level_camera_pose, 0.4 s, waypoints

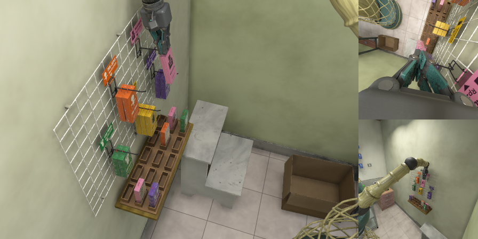R -52 725 892, 16 98 -5, -93 17 31, 0. Base. Camera 1301, 0 78 63, 100 0 0
R487681473516598495407517531000 B500500500

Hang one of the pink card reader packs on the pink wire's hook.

R479683476500600500405500531000 B501500500
